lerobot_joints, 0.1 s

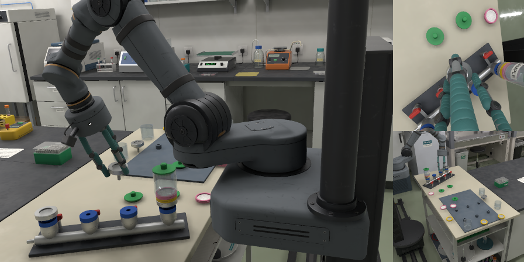R joints -30 43 30 106 -42 63 43, 490 -88 161, -19 -30 -93, -81 -49 33, 53. Torso joints 770. Base. Camera -28 753 564, 30 -90 -31, -95 -30 -6
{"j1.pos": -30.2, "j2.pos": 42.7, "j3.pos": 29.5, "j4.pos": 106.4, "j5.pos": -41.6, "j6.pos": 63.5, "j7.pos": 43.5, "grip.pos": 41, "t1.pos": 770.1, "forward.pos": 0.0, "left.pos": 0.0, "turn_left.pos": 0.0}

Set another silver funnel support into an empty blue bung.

{"j1.pos": -32.3, "j2.pos": 37.3, "j3.pos": 30.1, "j4.pos": 104.1, "j5.pos": -40.0, "j6.pos": 67.7, "j7.pos": 38.8, "grip.pos": 35, "t1.pos": 770.2, "forward.pos": 0.0, "left.pos": -0.2, "turn_left.pos": 0.0}
